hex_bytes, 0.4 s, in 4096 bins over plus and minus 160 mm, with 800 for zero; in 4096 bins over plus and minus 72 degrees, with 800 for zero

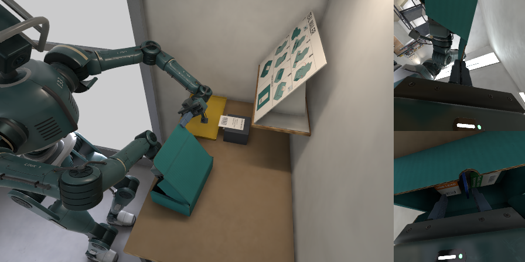R -64 776 493, 54 81 -23, 39 0 92, 58. L -56 609 623, -40 -2 -91, 70 -65 -29, 2. Base. Camera 1637, 0 72 70, 100 0 0

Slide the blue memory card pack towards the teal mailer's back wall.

80B7B876E82B7EC8AE41C800800800800800800F80800800800
